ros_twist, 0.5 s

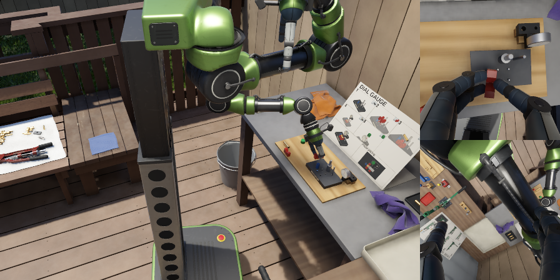R 262 -213 1601, 2 0 -100, 23 97 0, 126, tips 0 -75 146, 12 74 147, -12 74 147. L 559 57 959, 34 -2 -94, 11 -99 6, 9, tips 0 14 144, 12 -12 146, -12 -12 146. Base. Camera 5 -1002 2017, 6 75 -66, 100 -9 -1

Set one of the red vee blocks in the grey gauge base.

right_twist: {linear: {x: 0.003, y: -0.002, z: -0.001}, angular: {x: 0.00, y: 0.00, z: 0.00}}
right_gripper: {position: 0.126}
right_thumb: {thumb_x: 0.000, thumb_y: 0.000, thumb_z: 0.000}
right_index: {index_x: 0.000, index_y: 0.000, index_z: 0.000}
right_middle: {middle_x: 0.000, middle_y: 0.000, middle_z: 0.000}
left_twist: {linear: {x: 0.042, y: -0.066, z: -0.068}, angular: {x: 0.17, y: 0.10, z: 0.21}}
left_gripper: {position: 0.000}
left_thumb: {thumb_x: 0.000, thumb_y: 0.000, thumb_z: 0.000}
left_index: {index_x: 0.000, index_y: 0.000, index_z: 0.000}
left_middle: {middle_x: 0.000, middle_y: 0.000, middle_z: 0.000}
cmd_vel: {linear: {x: 0.000, y: 0.000}, angular: {z: 0.000}}
